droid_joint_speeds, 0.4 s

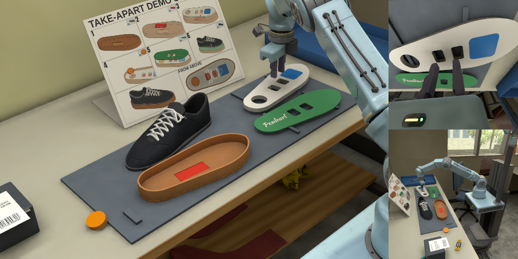R joints 16 58 -21 62 0 74 111, 659 -285 74, 0 0 -100, 20 -98 0, 28. Torso joints 506. Base. Camera -282 761 812, 66 -51 -56, -64 -77 -6

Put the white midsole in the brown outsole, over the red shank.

[0.03, 0.07, 0.09, 0.09, 0.05, -0.24, 0.08, 0.61, 0.000, 0.000, 0.000, 0.000]
